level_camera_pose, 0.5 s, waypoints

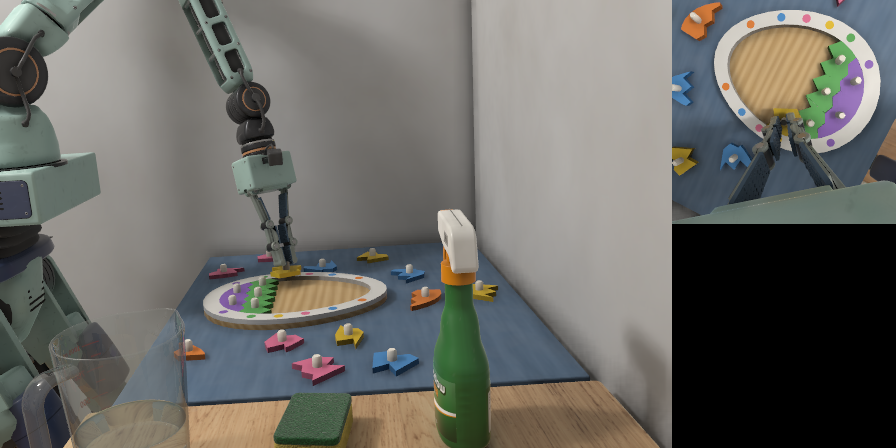R -114 307 1182, 17 96 -21, -77 0 -63, 11. Base. Camera 373, -1 21 98, 100 6 0
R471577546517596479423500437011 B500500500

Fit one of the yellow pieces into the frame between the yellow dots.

R470582546517596479423500437000
